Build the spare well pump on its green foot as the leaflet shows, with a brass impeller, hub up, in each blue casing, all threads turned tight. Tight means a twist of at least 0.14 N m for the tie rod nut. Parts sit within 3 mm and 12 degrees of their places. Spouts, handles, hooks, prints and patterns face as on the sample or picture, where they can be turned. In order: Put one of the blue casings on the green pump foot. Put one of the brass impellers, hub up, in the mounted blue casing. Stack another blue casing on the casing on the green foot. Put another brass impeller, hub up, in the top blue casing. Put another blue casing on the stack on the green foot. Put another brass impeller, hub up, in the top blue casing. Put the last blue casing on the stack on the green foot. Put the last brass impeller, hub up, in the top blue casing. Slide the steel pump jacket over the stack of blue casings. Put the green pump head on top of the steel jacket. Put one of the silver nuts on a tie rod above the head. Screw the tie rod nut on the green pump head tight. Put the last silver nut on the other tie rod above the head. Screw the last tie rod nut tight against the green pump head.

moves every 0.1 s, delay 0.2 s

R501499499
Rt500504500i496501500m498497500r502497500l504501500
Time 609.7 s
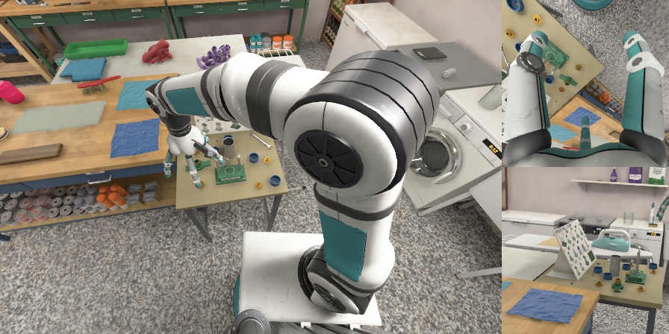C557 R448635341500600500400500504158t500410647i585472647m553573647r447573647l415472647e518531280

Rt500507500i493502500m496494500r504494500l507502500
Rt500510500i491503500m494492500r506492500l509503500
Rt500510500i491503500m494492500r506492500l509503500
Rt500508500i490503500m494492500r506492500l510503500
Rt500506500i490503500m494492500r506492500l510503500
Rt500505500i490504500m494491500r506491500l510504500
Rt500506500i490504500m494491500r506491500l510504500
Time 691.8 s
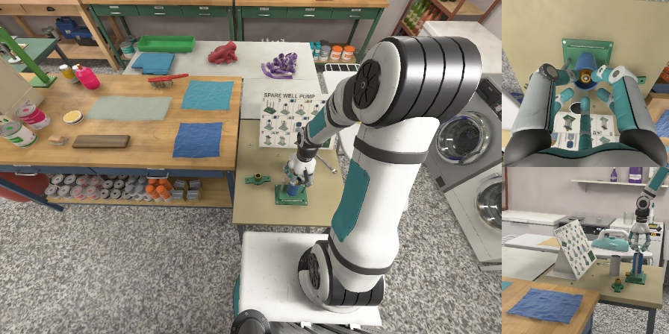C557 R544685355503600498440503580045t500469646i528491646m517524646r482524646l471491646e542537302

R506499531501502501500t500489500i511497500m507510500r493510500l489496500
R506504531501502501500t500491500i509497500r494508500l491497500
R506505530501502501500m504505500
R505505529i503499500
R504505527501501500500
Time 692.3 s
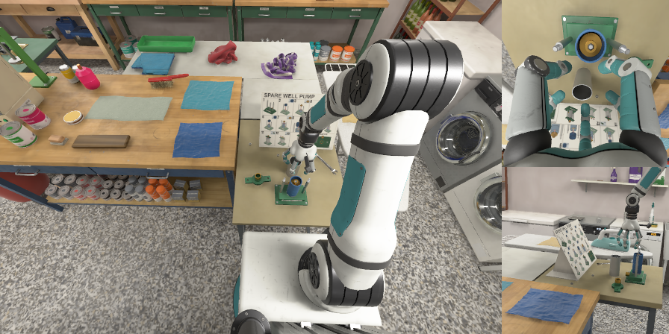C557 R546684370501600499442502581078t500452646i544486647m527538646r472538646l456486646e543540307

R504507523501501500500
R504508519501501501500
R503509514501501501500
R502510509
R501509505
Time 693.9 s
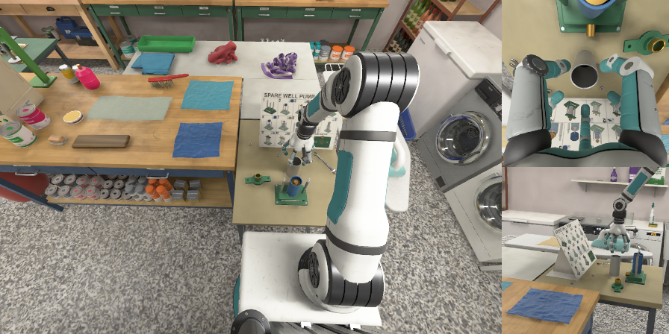C557 R548693386500600500445500583081t500452646i546485647m528539646r471539646l454485646e545552321

R501519499t500504500i495501500m498497500r503496500l504501500
R501514499t500504500i495501500m498497500r503496500l504501500
R501509499t500504500i495501500m498497500r503496500l504501500
R501506499t500504500i495502500m498497500r503496500l504502500
R501503499t500504500i495502500m498497500r503496500l504502500
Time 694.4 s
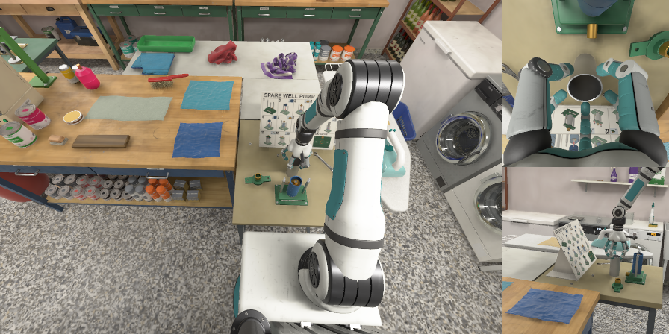C557 R549702386500600500445500583068t500459646i538487647m525535646r476533646l461487646e545557326

Rt500504500i495502500m498497500r503496500l504501500
Rt500504500i499500500m498497500r499500500l504501500
Rt500504500m498497501r499501500l499500500
Rt500499500m498497501l499500500
Rm498497501
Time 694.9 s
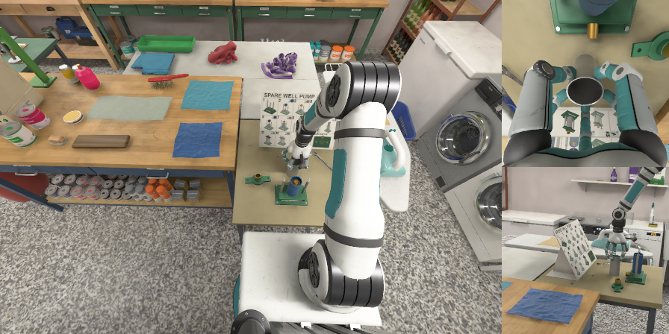C557 R549704386500600500445500583058t500464646i533489647m522531646r478530647l465489647e545558327

Rt500503499i496502499m498497499r503496499l504501499
Rt500508498i490504496m495493496r506491497l510503497
Rt500512497i485505494m491488494r509487495l515505495
Rt500512496i484505494m491488494r510487494l516505494
R500499499t500511496
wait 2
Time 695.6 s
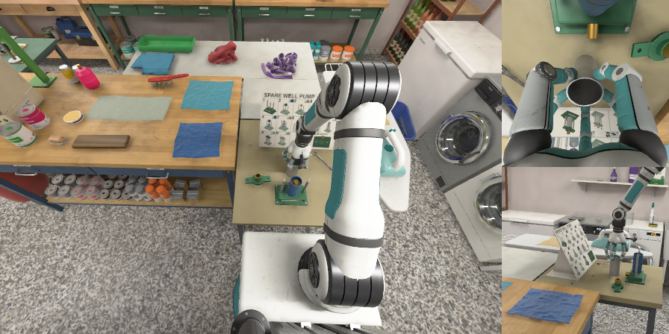C557 R549704386500600500445500583054t500467646i531490646m520528646r479530646l466489646e545558327

R501489498
R501477496
R500462490
R499453483
R498448479
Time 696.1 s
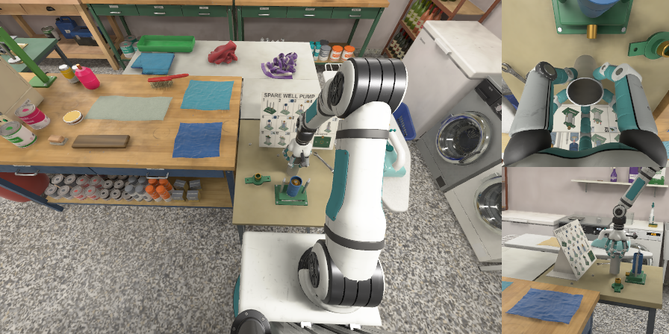C558 R548699385500600500445500583054t500467646i531490646m520528646r479530646l466489646e545556324

R498449477
R497449476
R497451474
R496459468
R496470463
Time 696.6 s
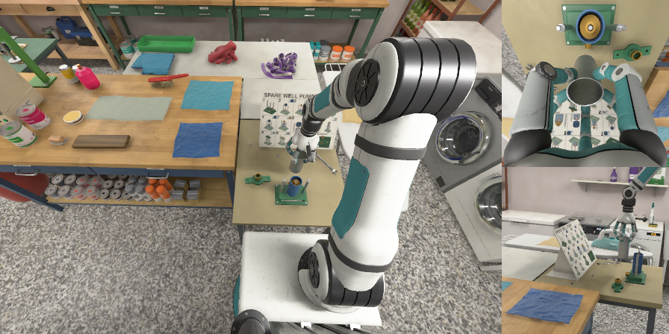C557 R547672374500600500445500583054t500467646i531490646m520528646r479530646l466489646e544538304

R496485463500499500500r509486494l514506495
R496496467
R498504477
R499506487
R500505494
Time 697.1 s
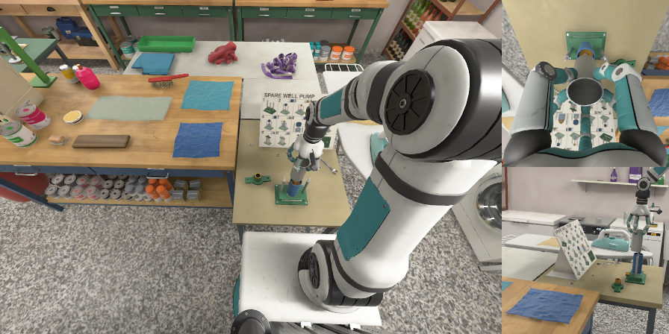C557 R544663357500600501444500583054t500467646i531490646m520528646r479530646l466490646e542529284

hold
hold
R501498498
hold
hold
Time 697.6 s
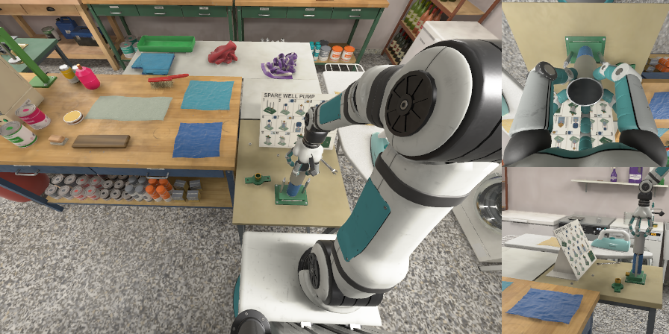C557 R544665355500600500444500583054t500467646i531490646m520528646r479530646l466490646e542529283

R501502499499500500500
R501506498
R501509498
R501510499
R501513499
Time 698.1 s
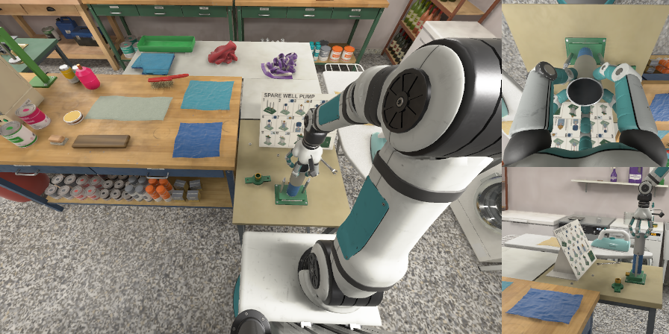C557 R544667354500600499444501583054t500467646i531490646m520528646r479530646l466490646e542529285

R501516499
R501520498
R501522499
R501522499
R501521499
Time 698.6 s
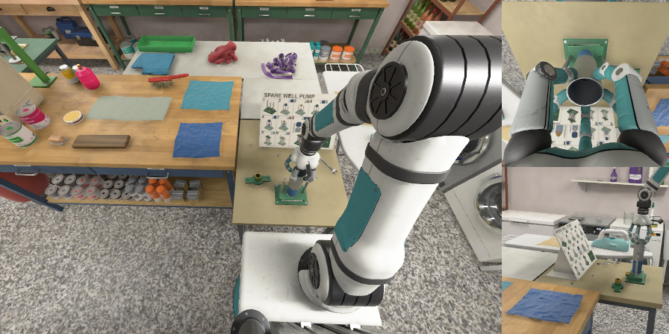C557 R544677354500600499444501583054t500467646i531490646m520528646r479530646l466490646e542532292

R501518498
R501515498
R501513499i486505494m492489496l515506494
R501512499
R501512499
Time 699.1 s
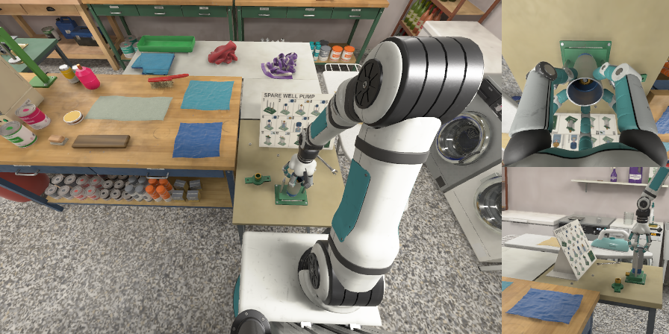C557 R544688354500600499444501583054t500467646i531490646m520528646r479530646l466490646e543537302

R501512499
R500511499
R500509499
hold
hold
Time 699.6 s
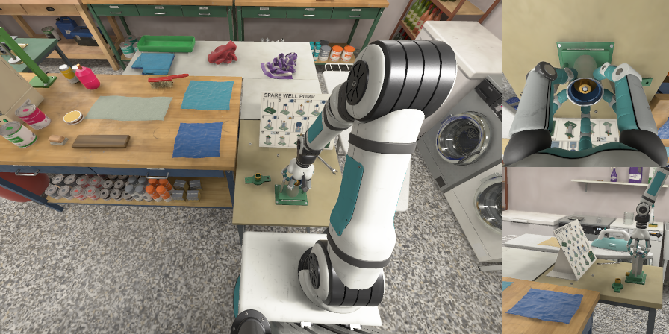C557 R544695354500600499444501583054t500467646i531490646m520528647r479530646l466490646e543541308

hold
R501499499
R501500499t500508497i489504496m494492497r507489496l511505496
R501499499500501500500t500503499i496501499m498497499r502496499l504502499
Rt500499500i501500500m500501500r500501500l499500500
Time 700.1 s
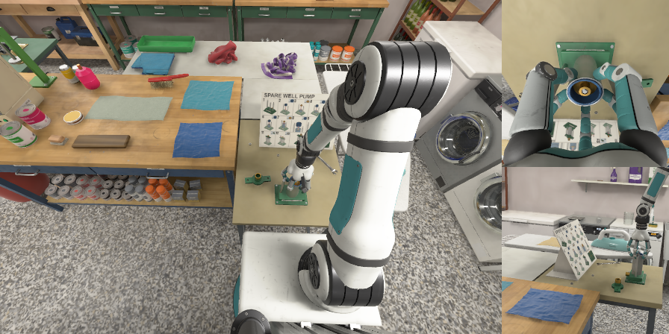C557 R544696354500600499444501583054t500467646i531490646m520528647r479530646l466490646e543542309

hold
Rt500499500m500501500r500501500
Ri501500500m501501500r499500500l499500500
Rt500497500i503499500m502502500r498502500l497499500
Rt500493500i508497500m504505500r496505500l493498500
Rt500490500i510497500m505507500r494507500l491497500
Rt500491500i509497500m505507500r495506500l493497500
Rt500495500r498503500l497498500
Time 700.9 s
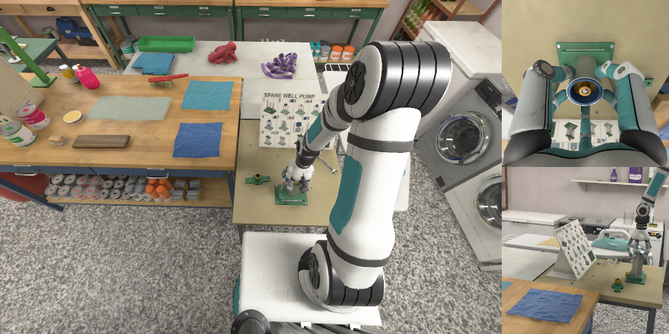C557 R544696354500600499445501583063t500461647i536488647m523532647r476533647l461488647e543542310

Rl499499500
R501498499t500502500i497501500m498497500r501498500l502500500
R501490499t500506500i493502500m496494500r503495500l505502500
R500480499t500509500i490503500m494491500r505492500l509503500
R497470501500502500500t500505500i495502500m496495500r506491500l510503500
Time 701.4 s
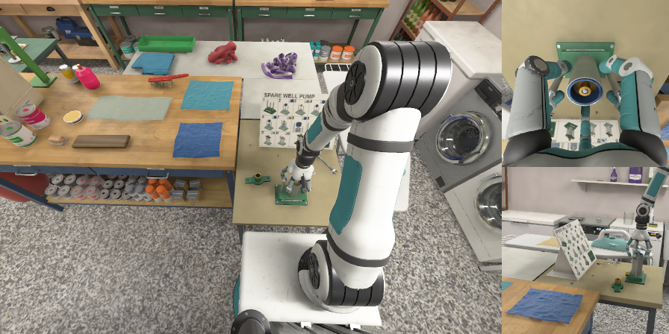C557 R544696354500600499445501583078t500453647i544486647m528538647r472538647l455485647e543542309

R493466503500506500500t500505500i494502500m496495500r504495500l505502500
R486474507500511500500t500501499i498500499m499498499r501499499
R480486510500515500500t500505499i493502498m496494498r503496498l505502498
R477494512500517500500t500501500i498500500m499499500r501498500l502500500
R476497513500518500500i499500500m499499500r501499500l502500500
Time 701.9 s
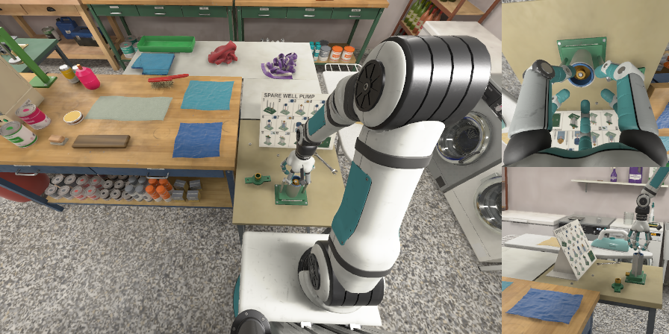C557 R540682356501600499452501588058t500462646i535489647m521529647r478530647l465489647e541535300

R477500512500518501500t500504499i494502498m496494498r504494498l507502498
R477504511501518501500t500499500i501500500m500501500r500501500l500501500
R477509511501518501500t500503499i496502499m497497499r503496499l504502499
R477514511500517501500t500500501i503499501m502504501r498503501l496499501
R477518512500517500500t500500501i503499501
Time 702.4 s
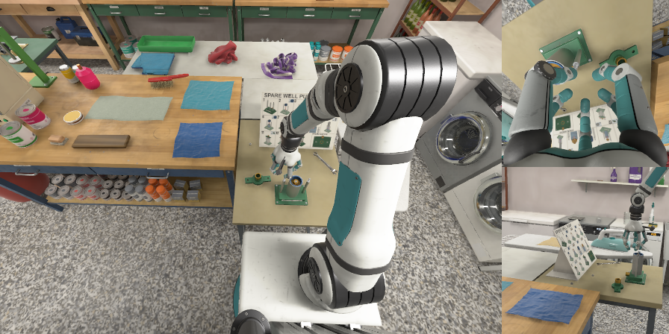C557 R529681362501600499480501598048t500466646i530490645m518525645r481525645l470490645e536537303

R477521512501518500500r498503501
R477522511501518501500
R478522511501517501500
R478521511501517501500
R479521510501516501500
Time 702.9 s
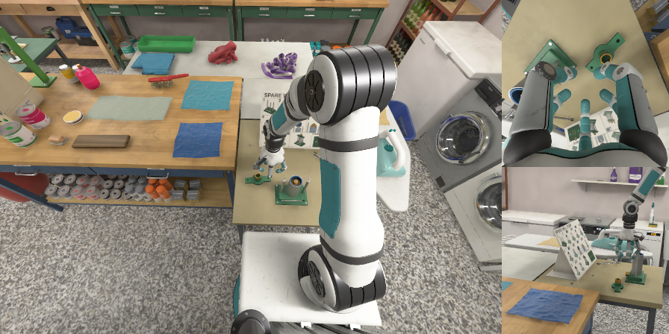C557 R516691369501600499513501599053t500465647i533489646m520528646r480528646l467490646e528546313

R483522508500513500500
R488522506500510500500
R493517503501506501500
R497512501
R499506500500501500500
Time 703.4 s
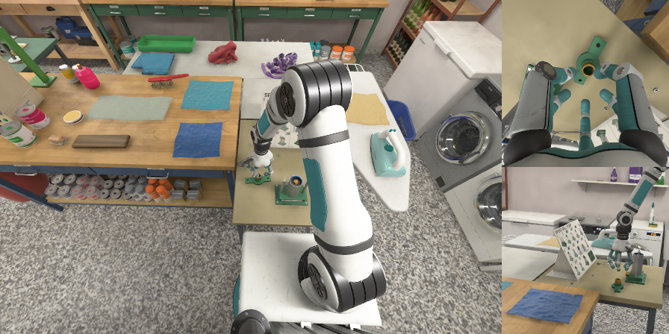C557 R505704375501600499541500591053t500465647i533489646m520528646r480528646l467490646e521556322

hold
hold
hold
R502506499501500501500t500504500i497501500m499498500r502498500l502500500
R501513499t500505500i496501500m498496500r502497500l504501500
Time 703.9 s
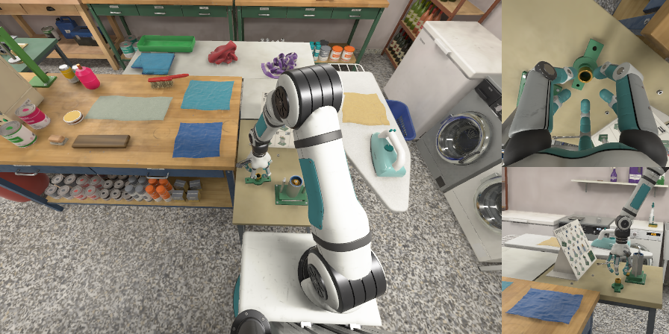C557 R503708376500600500544500590053t500465647i533489646m520528646r480528646l467490646e520559324

R501518499t500505500i496501500r502496500
R501520499t500505500i496501500m498496500r502496500l504501500
R501518499t500505500i496501500m498497500r503497500l504501500
R501514499t500505500i496501500m497497500r503497500l504501500
R501510499t500505500i496502500m497497500r503497500l504501500
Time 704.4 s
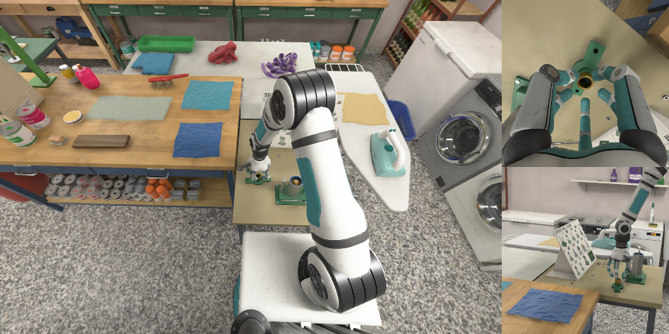C557 R503715376500600500544500590043t500471647i529491646m518524646r482524646l471491646e519564327

R501507499t500505500i496502500m497496500r502496500l504501500
Rt500505500i496502500m498496500r502496500l504501500
Rt500505500i495501500m498496500r503496500l504501500
Rt500500499i495501500m497496500r503496500l504502500
R501499499i495501500m499500500r500500499l504502500
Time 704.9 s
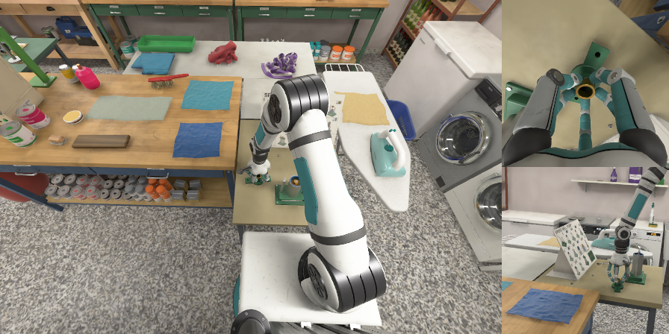C557 R503721376500600500544500590030t500479647i523493646m514519646r486519647l476492646e519568330

Rt500502499i499500500m499499500r501498499l500501500
Rt500508498i495502497m496495497r505494497l505502497
R501498499t500511496i489504494m492489494r509489494l511503494
R502489498t500513494i485505491m490486491r511486491l515504492
R505477497
R512462494500501500500
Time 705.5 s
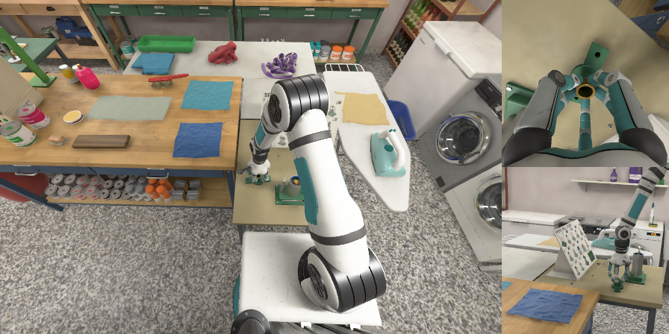C557 R503721376500600500544500590027t500480647i519494646m513518647r486518647l479493646e519568330

R519452490500502500500i487504493m490488492
R524448487500502500500
R526449486500502500500
R527451485500502500500
R527451485500502500500
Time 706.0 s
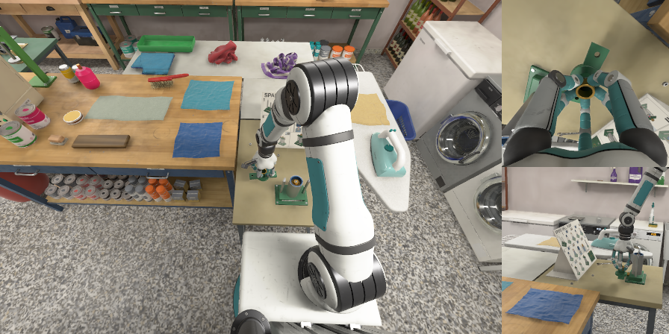C557 R509704373499600501545500589026t500480647i518494646m513517646r487518647l479494646e525552319

R529452485499503500500
R532456483499503499500
R538468480500503499500
R542482478500504500500
R539494480499504500500
